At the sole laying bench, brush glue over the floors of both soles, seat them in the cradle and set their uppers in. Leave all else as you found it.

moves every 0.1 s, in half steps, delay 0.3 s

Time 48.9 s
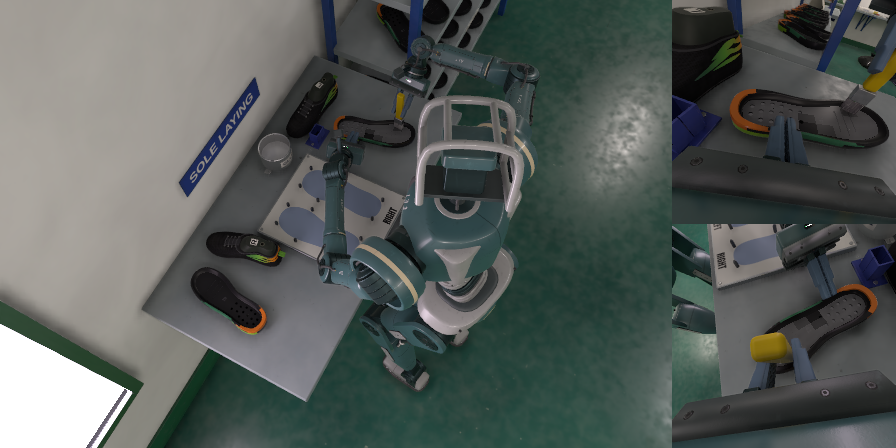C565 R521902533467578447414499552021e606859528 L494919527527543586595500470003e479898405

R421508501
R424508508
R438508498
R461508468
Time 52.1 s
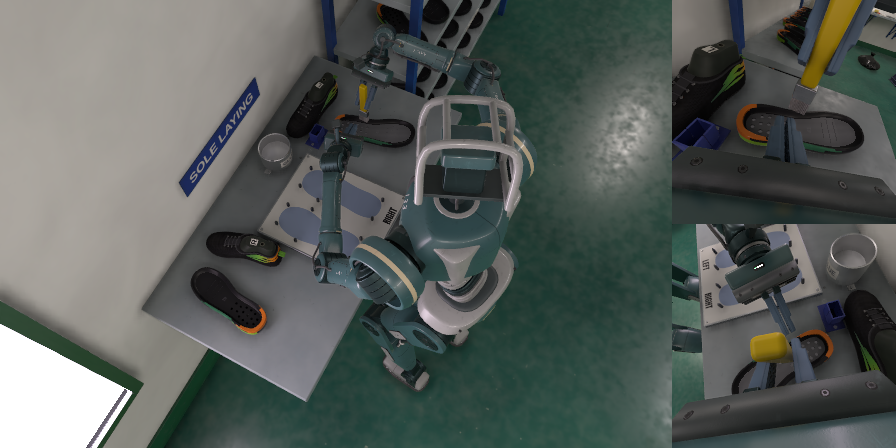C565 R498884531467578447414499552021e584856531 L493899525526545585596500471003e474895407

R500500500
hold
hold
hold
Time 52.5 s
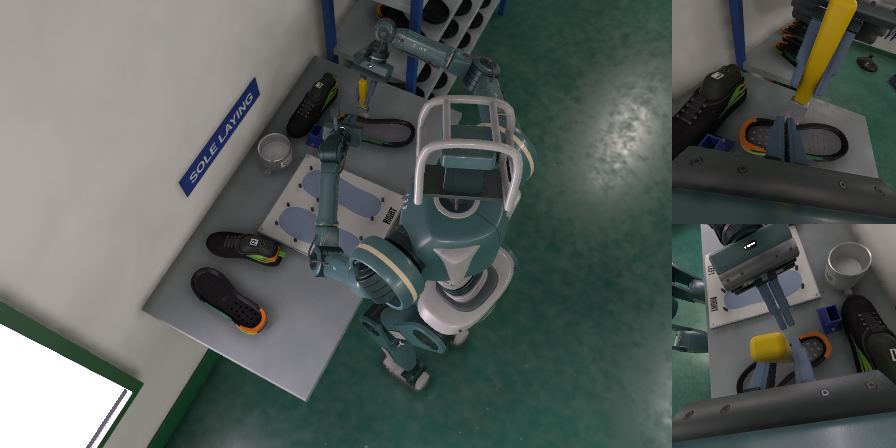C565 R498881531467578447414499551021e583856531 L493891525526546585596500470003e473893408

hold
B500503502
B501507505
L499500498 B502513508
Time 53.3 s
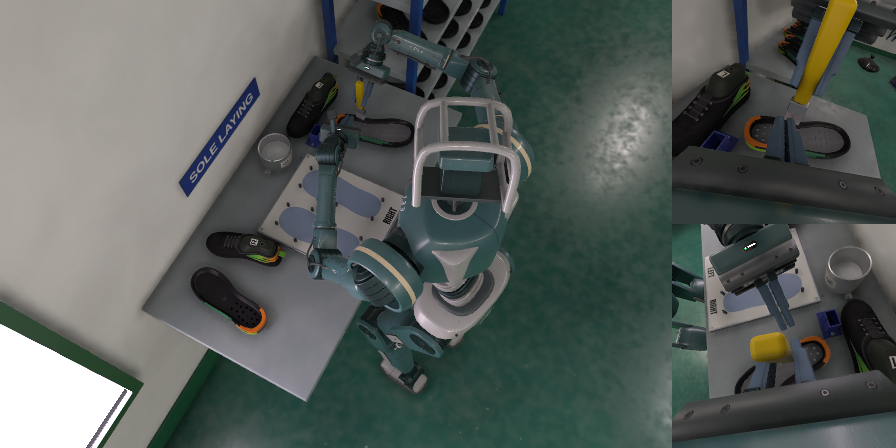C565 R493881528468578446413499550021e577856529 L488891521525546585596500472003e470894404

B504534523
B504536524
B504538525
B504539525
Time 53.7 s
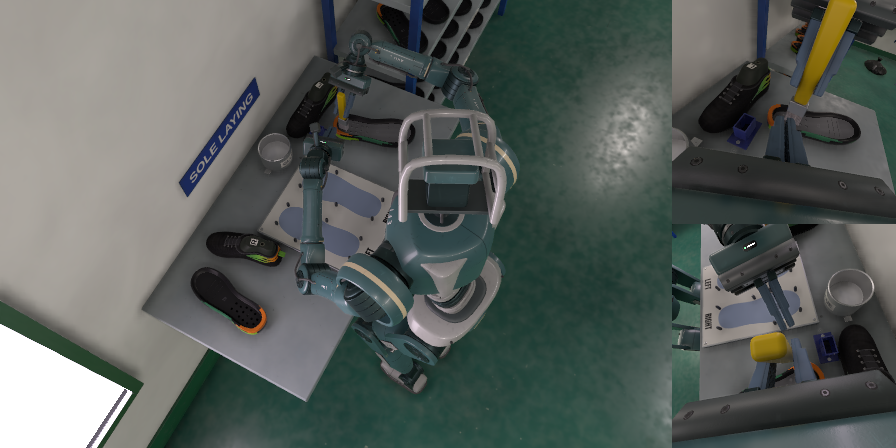C565 R475881514472578445410499544021e560856522 L470891508520546587598500478003e461894390

B504538525
B503537525
B503536524
B503533522
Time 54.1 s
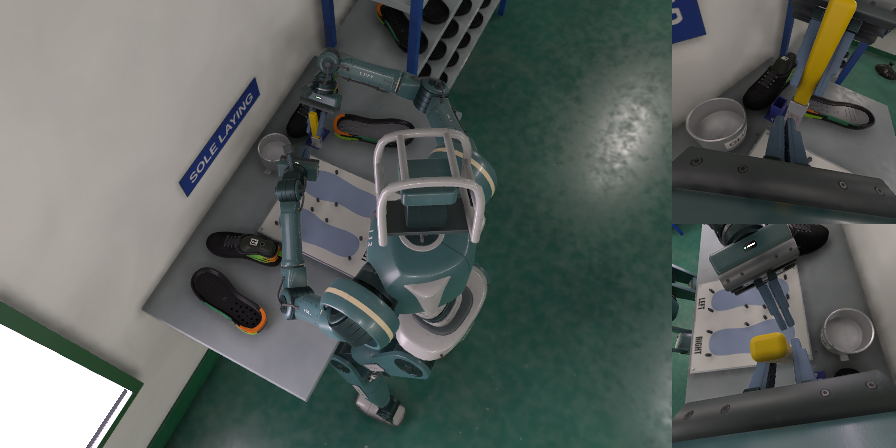C565 R457881500475578443408499539021e540856511 L454891493514545588599500484003e450894373

B504530520
B503526518
B503521514
B502517511
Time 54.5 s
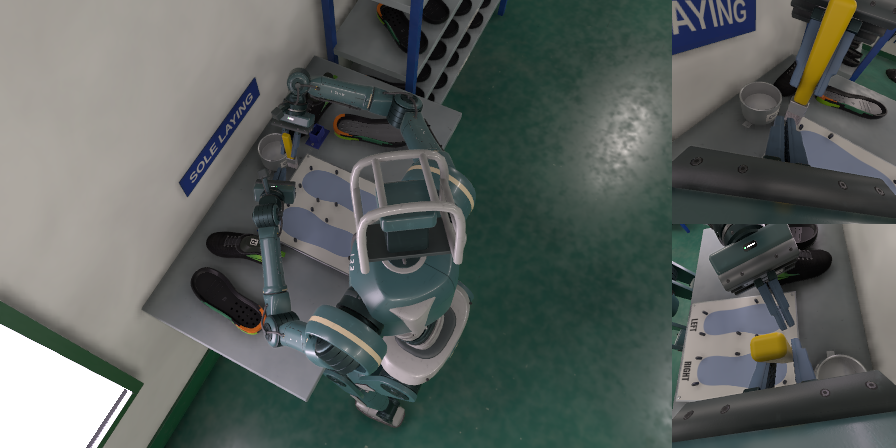C565 R439881481480578441405499532021e522856500 L435891474507545589600500492003e442894356

B501512508
B500506504
hold
hold
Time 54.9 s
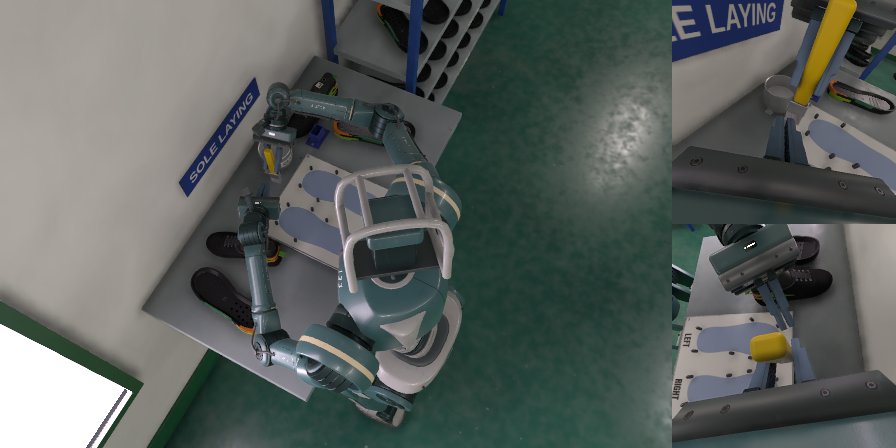C565 R430881472482578441404499528021e513856494 L427891465504545589600500495003e438894347

hold
hold
hold
hold
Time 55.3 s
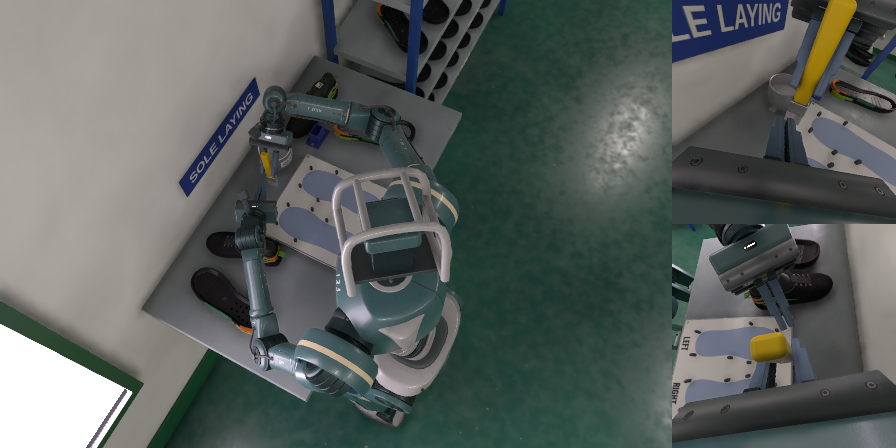C565 R430881472482578440404499528021e513856493 L427891464504545589600500495003e438894347

R499500506500508500500 L493502478
R497498514500516500500 L484502455
R496496522500526500500 L472504427500502500500
R495496528500532500500 L467506409
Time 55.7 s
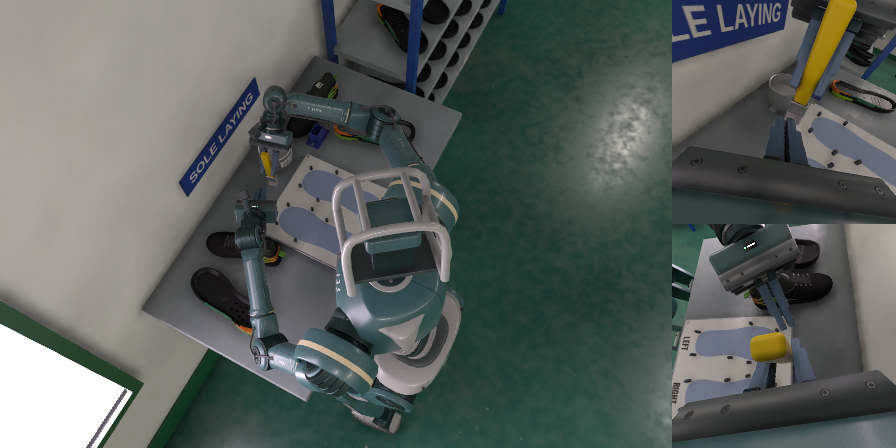C565 R430881472481578441404499529021e514856494 L427891464504545589600500495003e438894346

R495496532500536500500 L462506398
R495496532501536502500 L463504395500502500500
R494496533501536502500 L461502396
R494496533500538500500 L461502396500502500500
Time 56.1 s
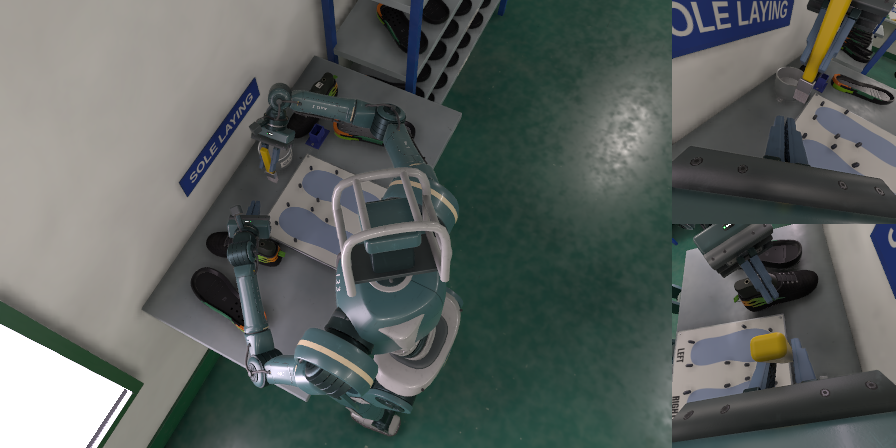C565 R429881476470578445412499547021e519855495 L421892448505546589600500495003e434896329

R495496535500538500500 L462504398500502500500e502488407
R495496532500536500500 L463504399500502500500e509484410
R496496534501536502500 L462508398500502500500e512480410
R496496534501536502500 L461510396500502500500e514474411
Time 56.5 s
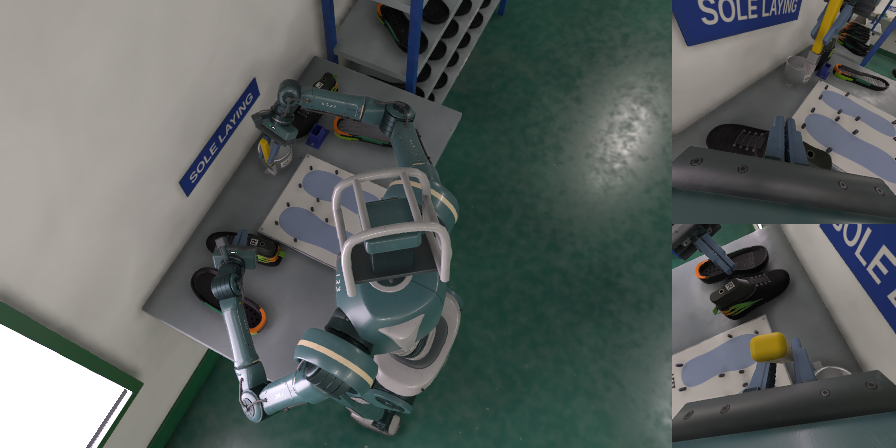C565 R428880483456578455427499569021e525855496 L413892426506545589600500494003e433894308

R496496534500536500500 L462516398500502500500e519474417
R497496536500536500500 L463520399e523474424
R497496536500538500500 L463528399500502500500e526476432
R497496536500538500500 L463530402e528478442
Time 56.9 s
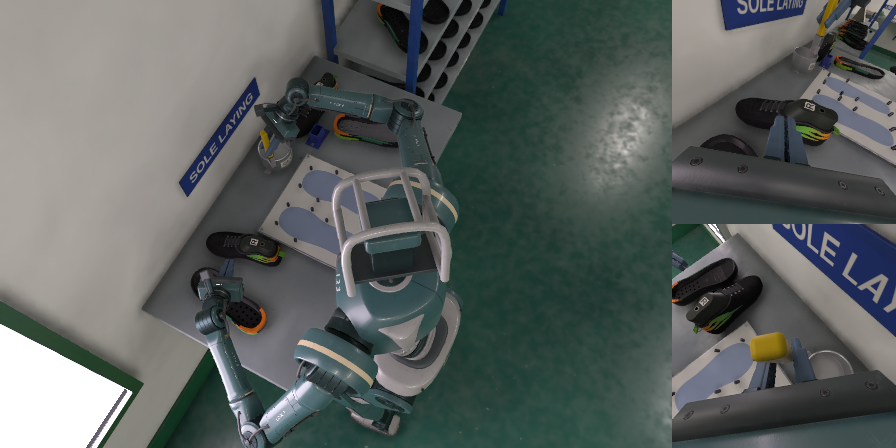C565 R427879491446578468448499585021e530853497 L405894404507545589600500492003e436889290

R497496536500536500500 L465532410500502500500
R497498536503536501500 L471532421
R497500536503536501500 L480526441
R497504536500538500500 L485518460
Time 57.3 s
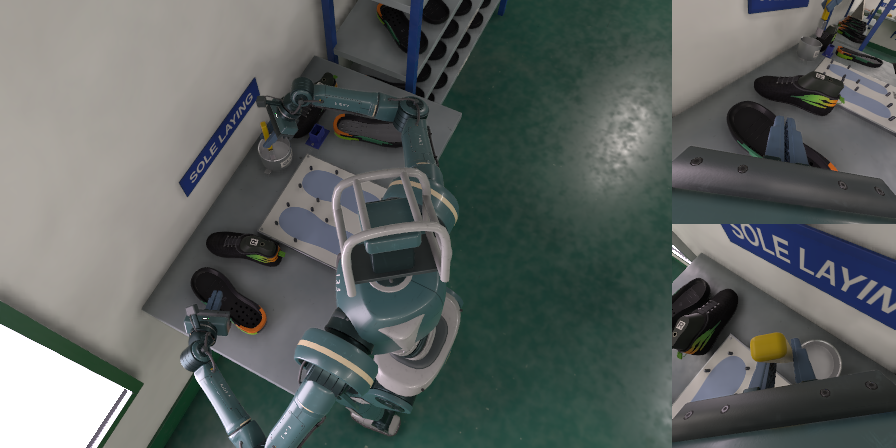C565 R427878498440578483472499596021e533852498 L398900384508545589600500491003e442884277

R500518539500536500500 L492510481
R500534539500534500500
R500558532500522500500 L500500500
R499576520500510500500
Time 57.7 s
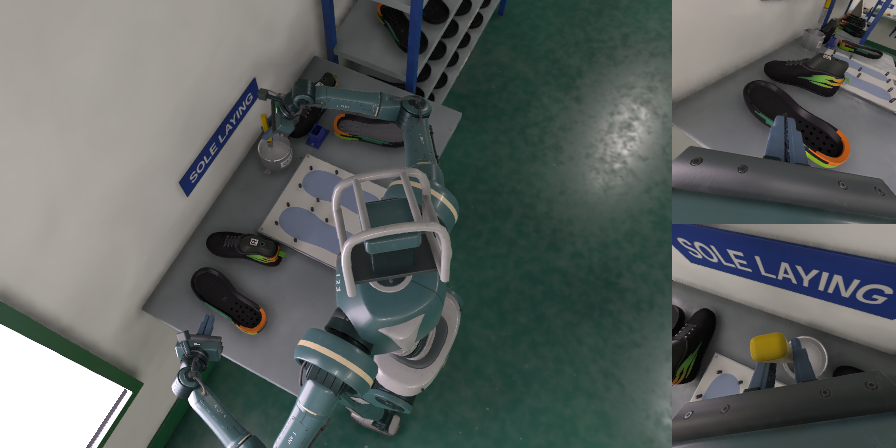C565 R426880506438578502502499600021e534852498 L393904372508545589600500491003e445883273

R499582513 L500500500
R500572510
R500554507
R501536504
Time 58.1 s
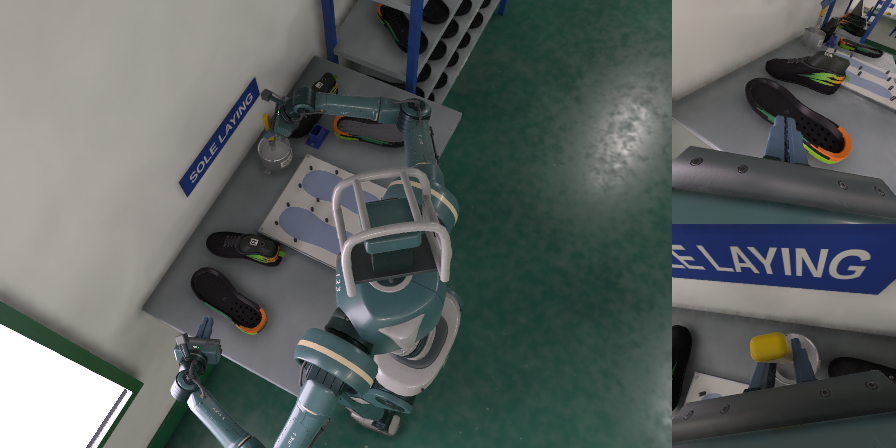C565 R426894512438578508512499599021e534856497 L393904372508545589600500491003e445883273

R501518502
hold
hold
hold
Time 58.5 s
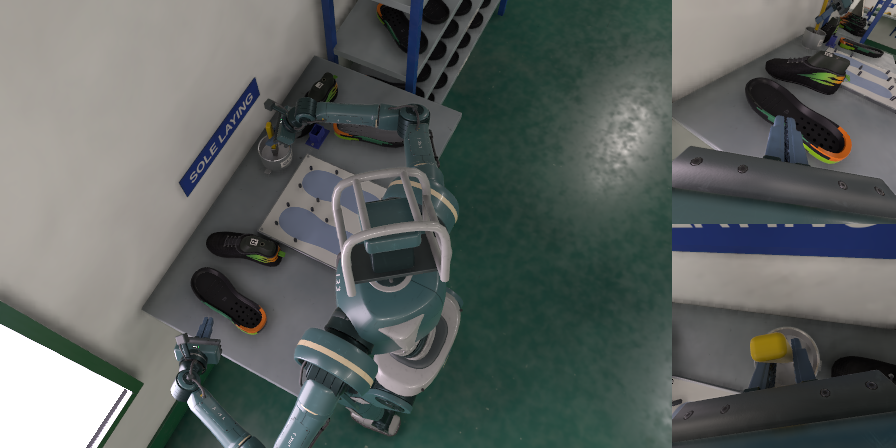C565 R426902513438578508512499599021e534859496 L393904372508545589600500491003e445883273

hold
R500498500
hold
hold
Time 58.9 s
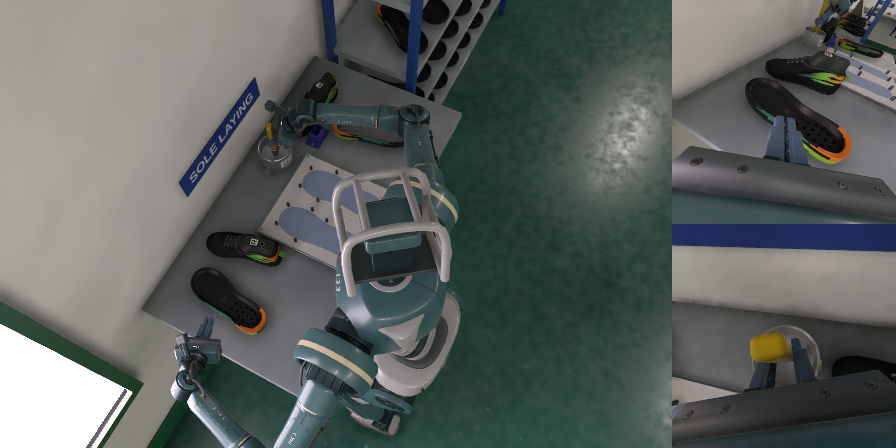C565 R426903513438578508512499599021e534859496 L393904372508545589600500491003e445883273

hold
R500480500 L503514519498502501500
R500464500 L507530536
R500462500 L509544549
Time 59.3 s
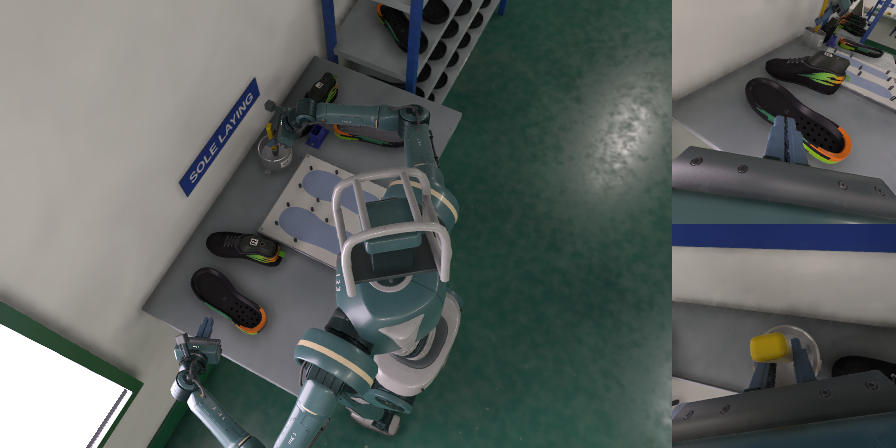C565 R426902513438578508512499599021e534859496 L393904372508545589600500491003e445883273

R501472497 L509552549
R500476500 L506548537500502500500
R500476500 L503542519
R500476500 L501532509
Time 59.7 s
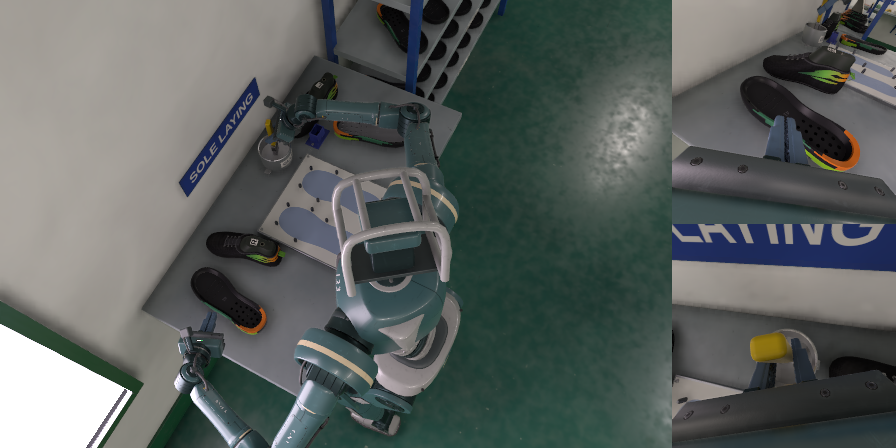C565 R426896512438578509512499599021e534857496 L395913381509546589599500490003e444888280

R499476498 L501522504
R498476501 L503522501
R497474499
R497460495 L503516501
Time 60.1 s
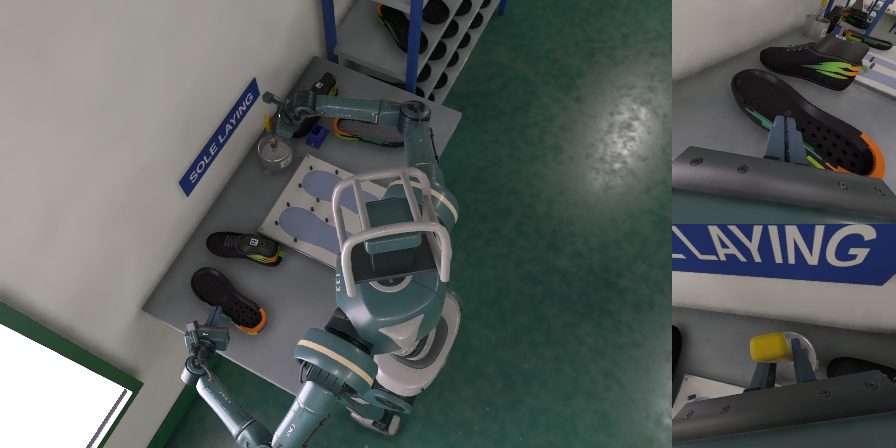C565 R426891512438578509512499599021e534855497 L395918384510544589599501489003e444891284

R492446484
R477444455500494500500
R461456428500488500500
R450470408500484500500
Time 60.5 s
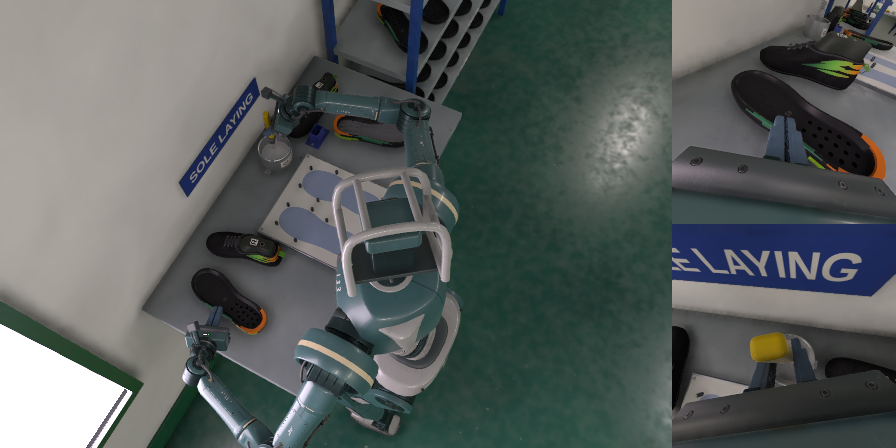C565 R426884512438578508512499599021e533853497 L395919384510544589599501489003e444891284

R448480402500482500500
R449484397500480500500
R453488394500480500500e441500487
R456492392500480500500e444502485
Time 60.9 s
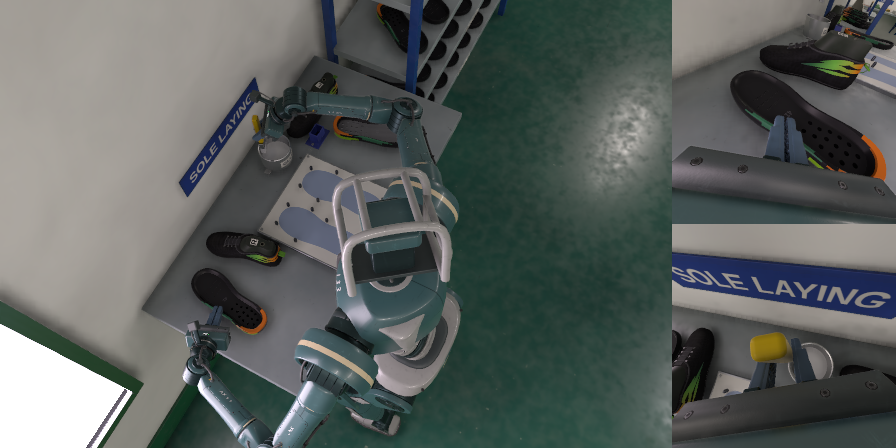C565 R418875496438578503503499600021e523853496 L396919385510544589599501489003e444891284

R460496392498480501500e444504482
R465502388498480501500
R470506388500480500500
R475508389500480500500
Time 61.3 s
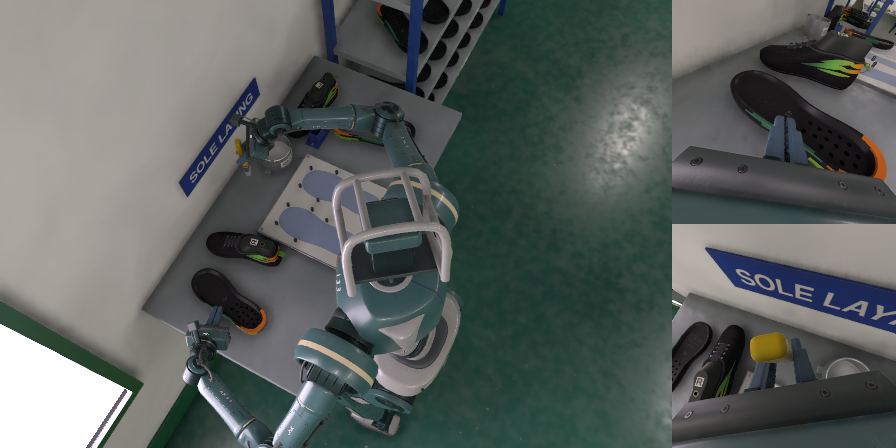C565 R408873471438578493487499599021e511854493 L396919385510544589599501489003e444891284

R479512386500480500500
R483518386500480500500
R489522387500480500500
R493526386500480500500
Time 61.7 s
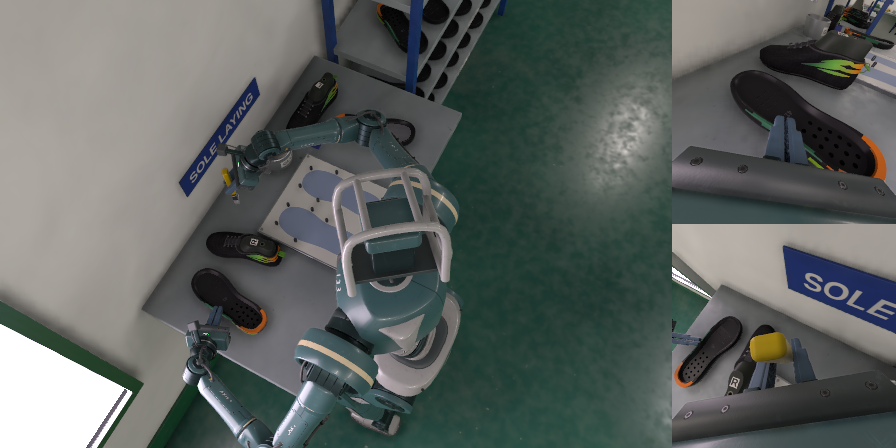C565 R403874450439578485475499597021e500856488 L396919385510544589599501489003e444891284

R499530387498480501500
R502534390498482501500
R506536392500482500500
R508534401499482498500
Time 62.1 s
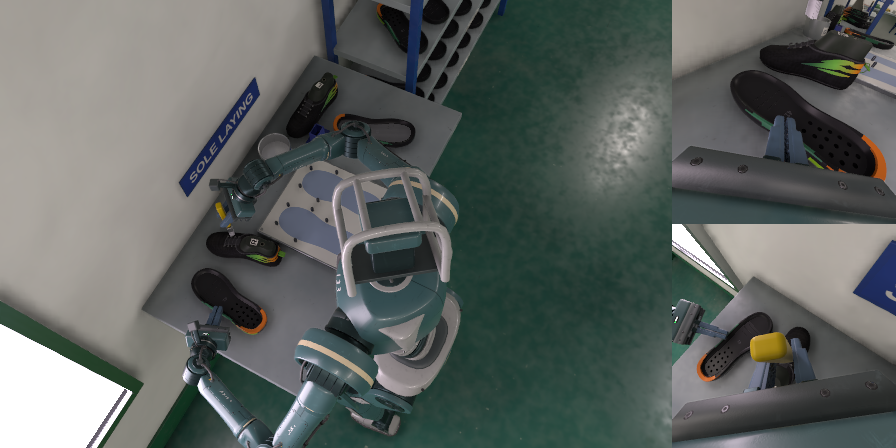C565 R401879427442578477461498592021e491860480 L396919385510544589599501489003e444891284

R508530412499484498500
R507526435500488500500
R505518453
R501508477500496500500
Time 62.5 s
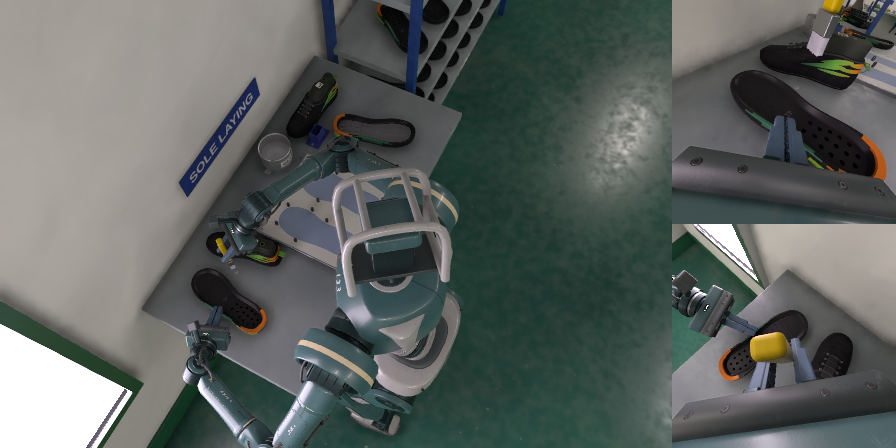C565 R403886405446578469450499586021e484864472 L396919384510544589599501489003e444891284

hold
hold
hold
hold
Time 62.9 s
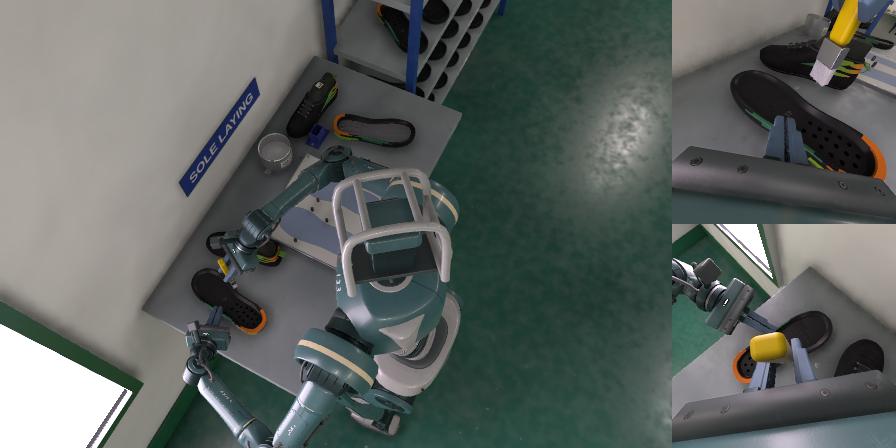C565 R404889397447578467445499584021e482866469 L396919384510544589599501489003e444891284

hold
R498502501
hold
hold
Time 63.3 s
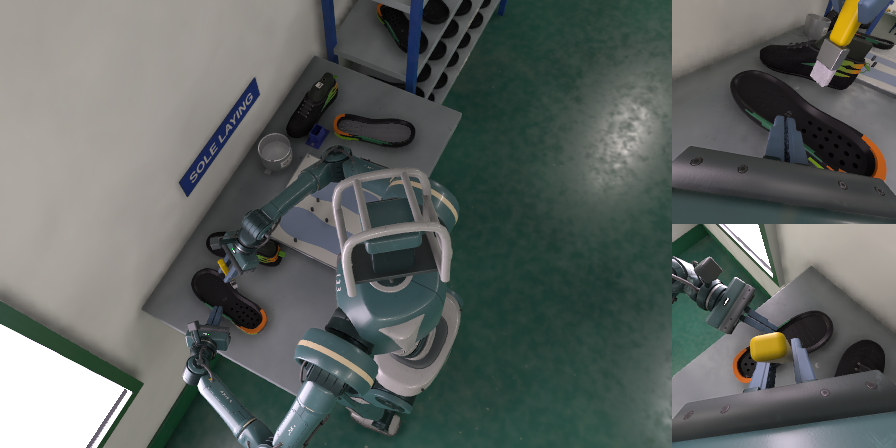C565 R404889397447578467445499584021e482866469 L396919384510544589599501489003e444891284

hold
R488510486 L501512497
R475520471503502501500 L501514497
R463536460506502501500 L501518497
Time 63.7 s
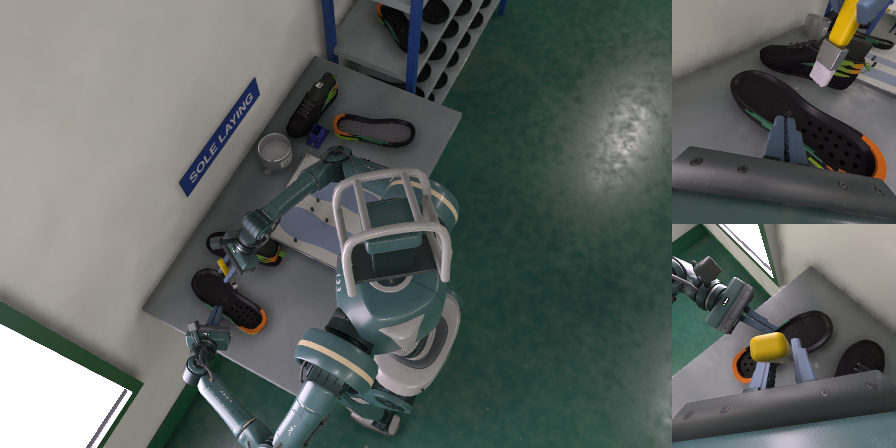C565 R403889397447578467445499584021e482866469 L396919384510545589599501489003e444891284

R457546461505500504500 L502520496
R464550476
R477544491500500500500
R488534496
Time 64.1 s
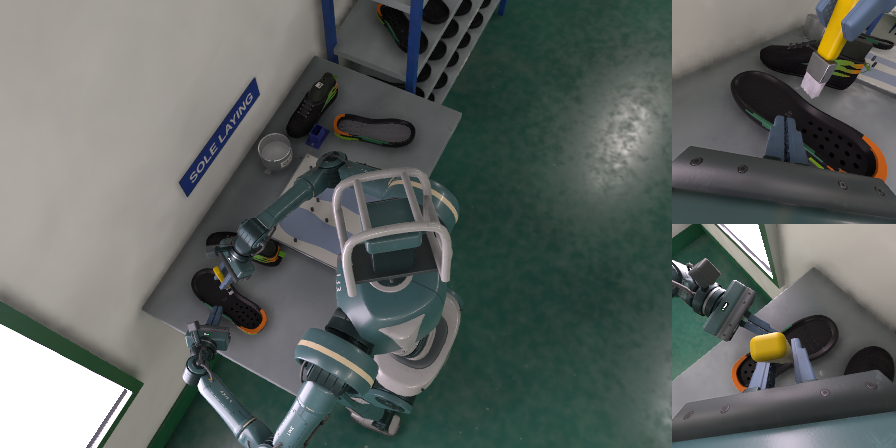C565 R397896390446579469446496584021e477867461 L395919385509544589599501489003e445892284

R493520497
hold
hold
hold
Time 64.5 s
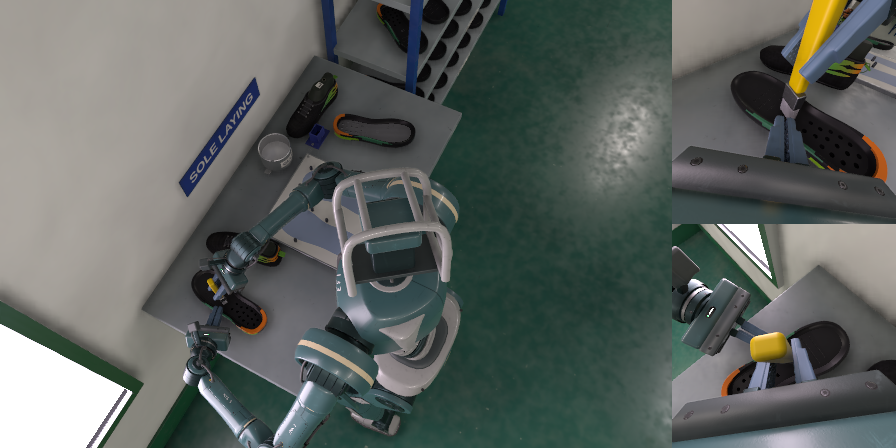C565 R394902388446579469446496584021e476869458 L395919385509544589599501489003e445892284

hold
R496506498
R482506505
R452506515
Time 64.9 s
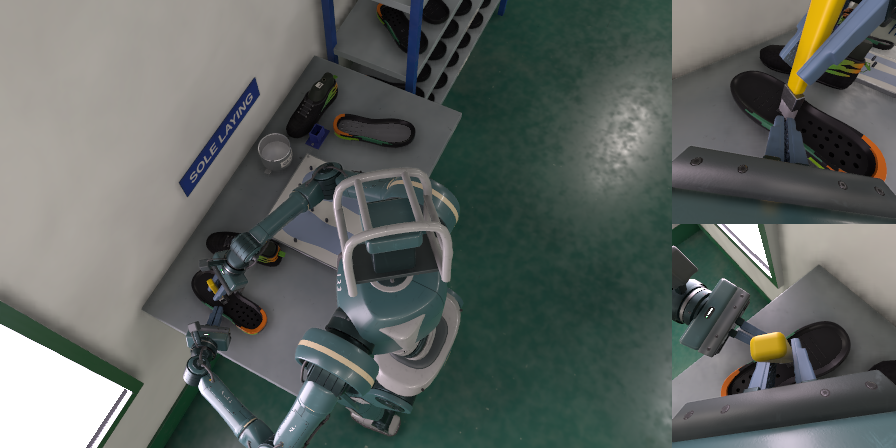C565 R394902388446579469446496584021e476869458 L396919385509544589599501489003e445892284

R431506530
R425504539
R432504549
R443500558
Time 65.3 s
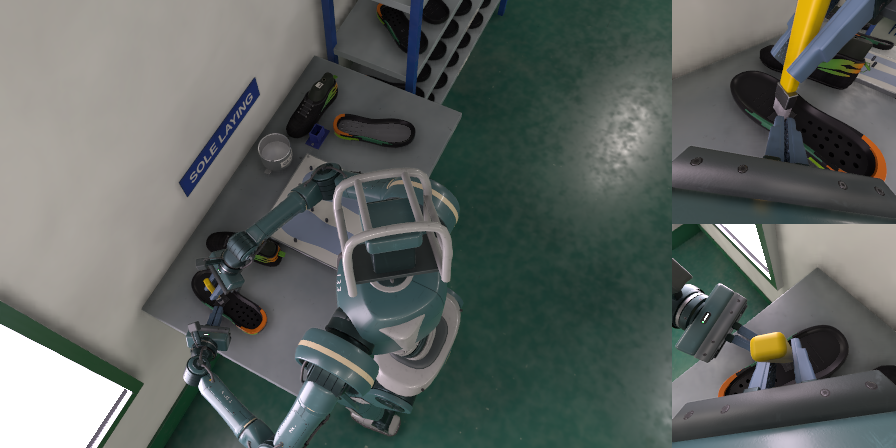C565 R388902390446578469446496584021e474867455 L396919384509544589599501489003e445892284

R472502565
R512506567
R546510546
R566514511
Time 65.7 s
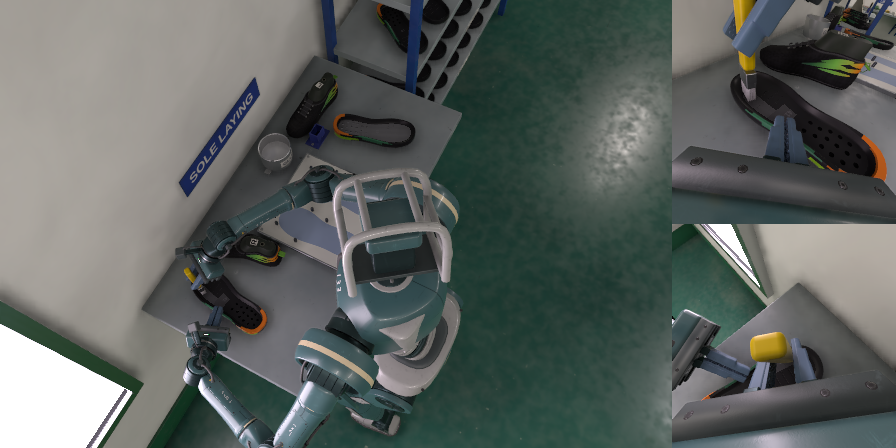C565 R376901399446578469446497584021e471864454 L396919384509544589599501489003e445892284

R570514475
R564510452
R557508442
R557508437
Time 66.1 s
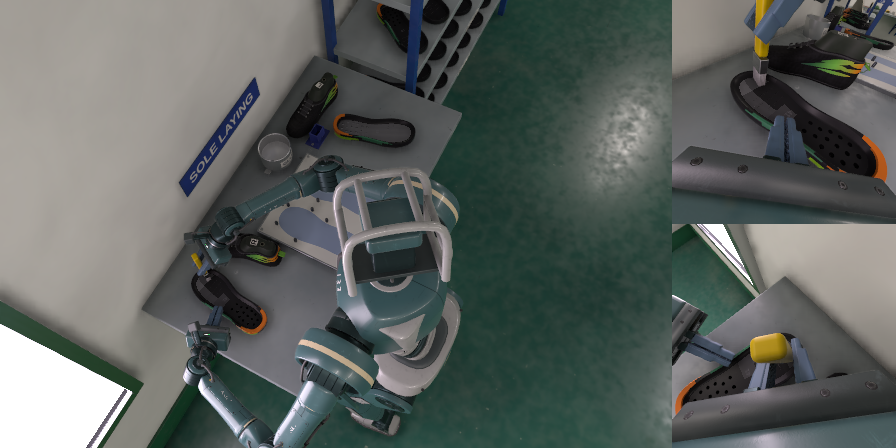C565 R385902405444577469446495584021e479867464 L395919385509544589599501489003e445892284

R544508451
R520506472
R489506502
R465506531
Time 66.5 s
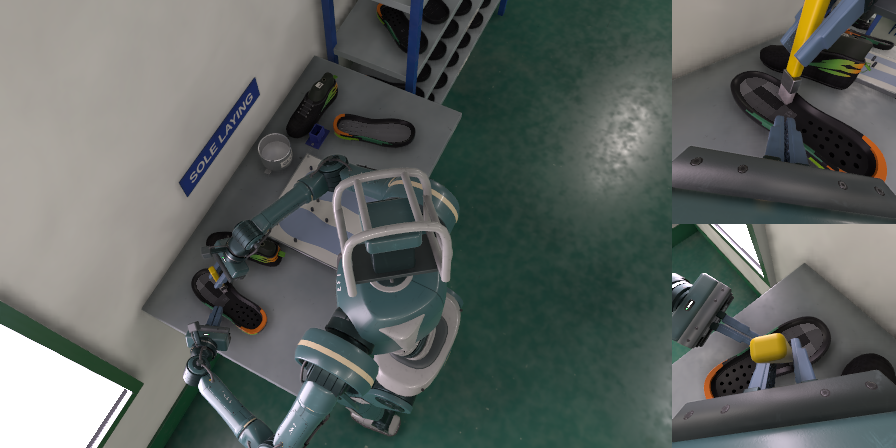C565 R396902394445578470446495584021e480870463 L395919384509544589599501489003e445892284

R447506553
R442506561
R439504553
R433502543
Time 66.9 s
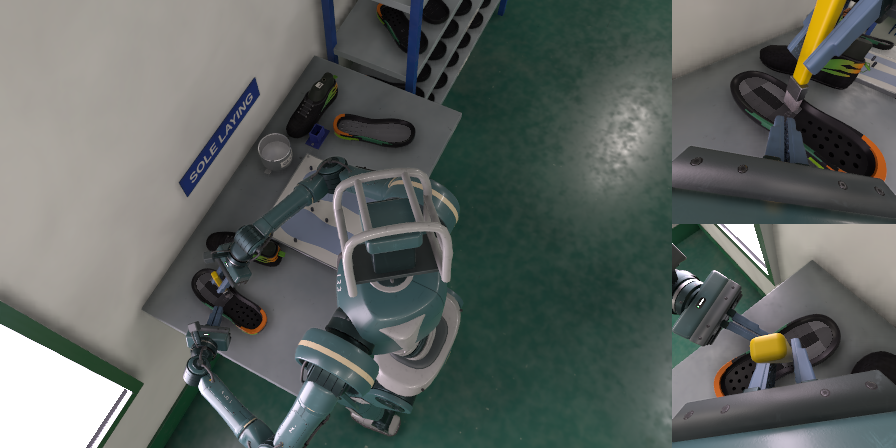C565 R393902396446578469446496584021e479868463 L396919384509544589599501489003e445892284

R431502513
R440506475
R474512447
R515514439
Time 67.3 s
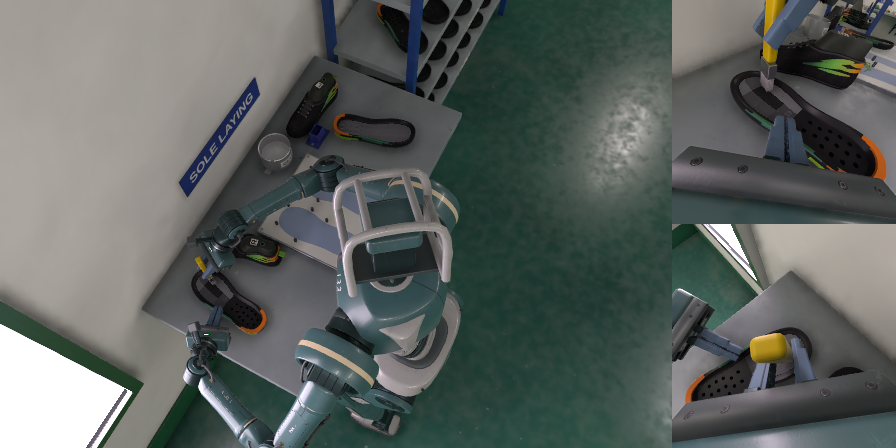C565 R379901405446578469446496584021e474864459 L396919384509544589599501489003e445892284

R550512445
R567508452
R571506459
R575506464
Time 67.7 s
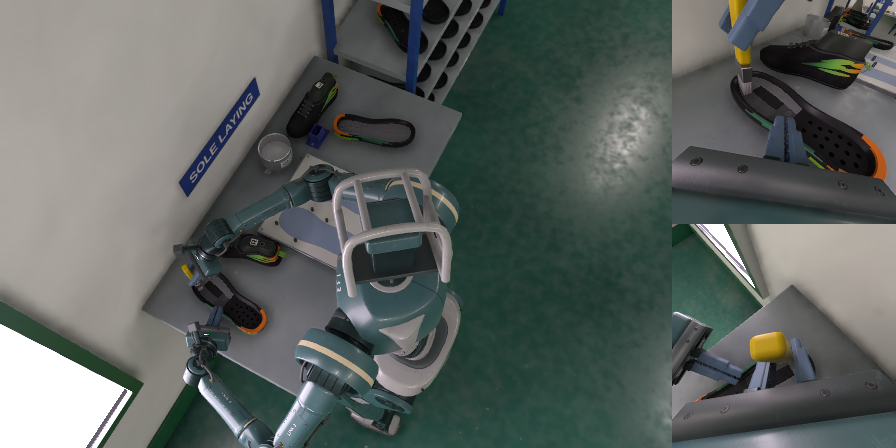C565 R380902395445578470446495584021e472865454 L395919384509544589599501489003e445892284

R561506476
R533506488
R495508503
R458508516
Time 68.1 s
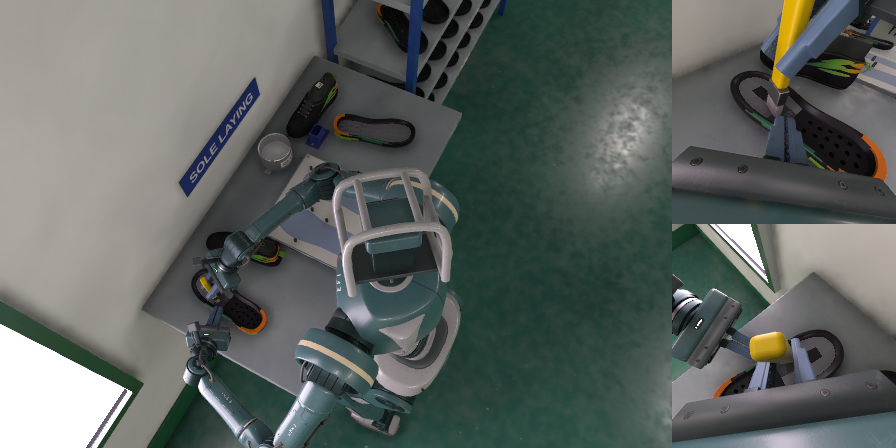C565 R392902388445578470446495584021e476869458 L395919384509544589599501489003e445892284

R441508538
R450506558
R459506571
R455502572
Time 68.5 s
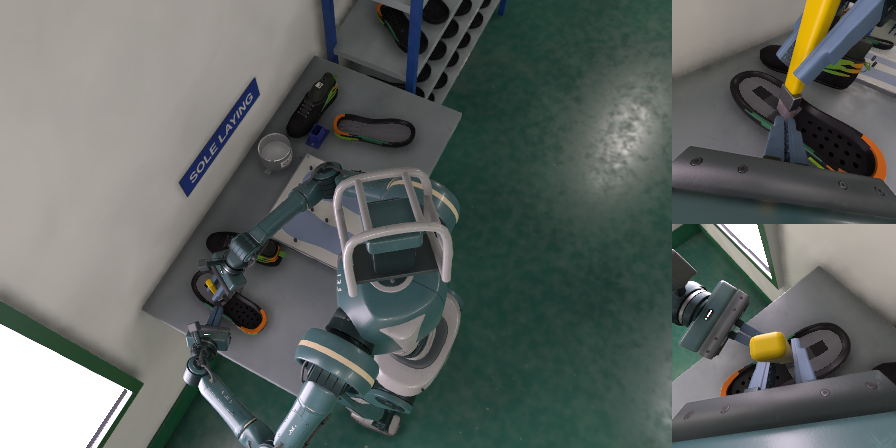C565 R388902391446578469446497584021e474867457 L396919384509544589599501489003e445892284

R463502556
R487504545
R511508517
R528512476
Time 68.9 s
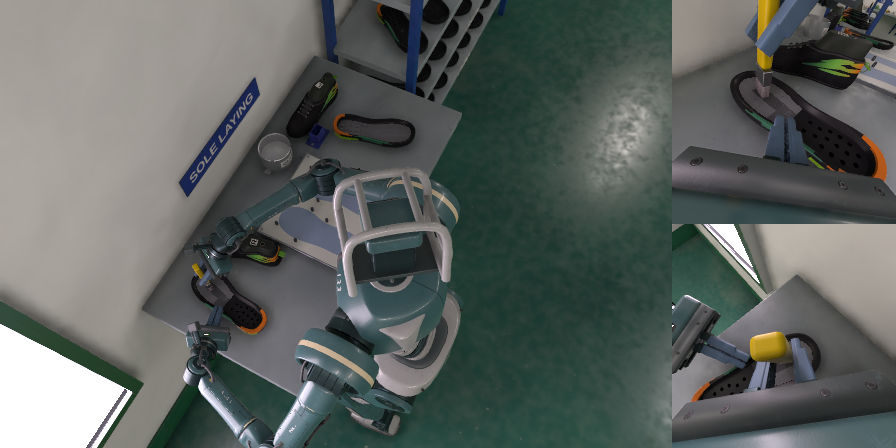C565 R380902403446578468446497584021e474865459 L396919384509544589599501489003e445892284

R541514443
R549510433
R556508436
R562506441
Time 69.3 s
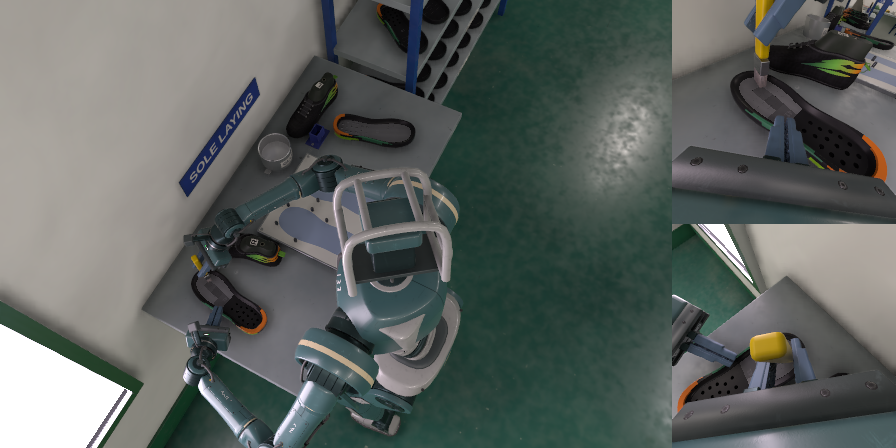C565 R383902403445578470446495584021e476866461 L395919385509544589599501489003e445892284

R550506456
R528506476
hold
hold
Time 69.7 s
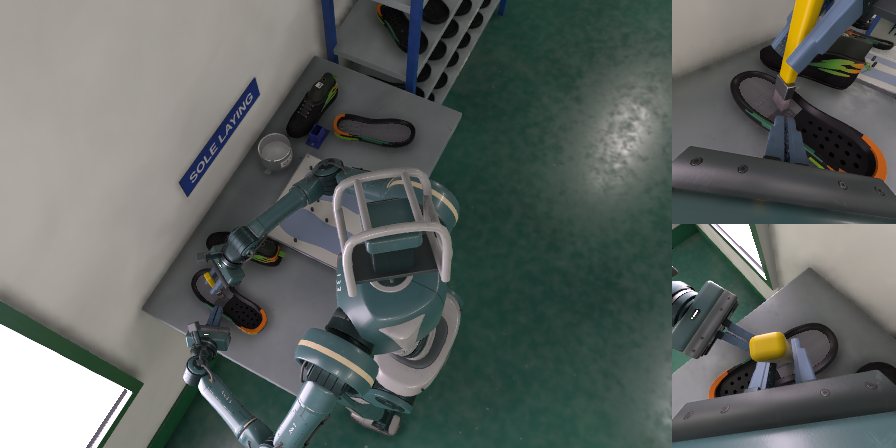C565 R395902390445578470446495584021e477869460 L395919384509544589599501489003e445892284

R500482500
R501460504
R497438531500506500500
R497438563500510500500
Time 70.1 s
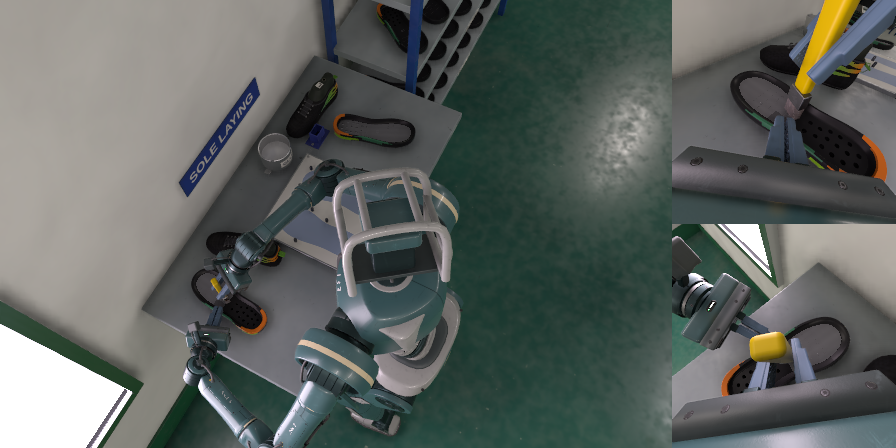C565 R396902389446578470446495584021e477869460 L395919385509544589599501489003e445892284

R494446591500514500500
R494460605500516500500
R498468610500518500500
R499474612500518500500
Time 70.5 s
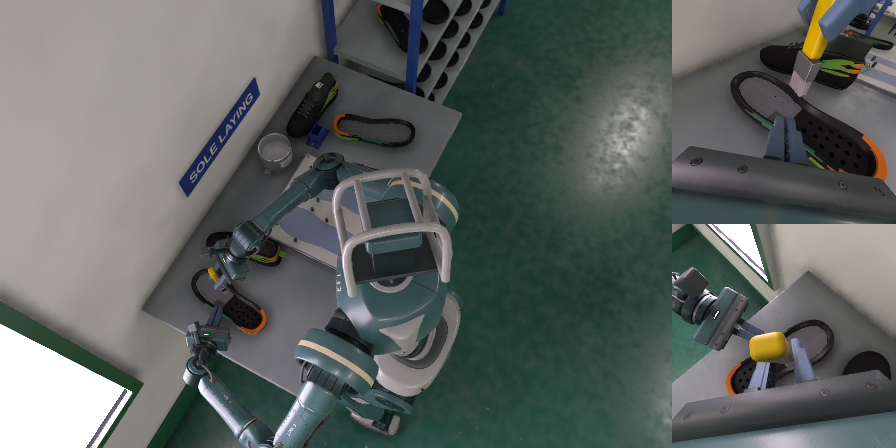C565 R396889400444578473451496587021e479863467 L395919384509544589599501489003e445892284

R503478611500518500500
R506482612500518500500
R511486613502518499500
R516490612502518499500
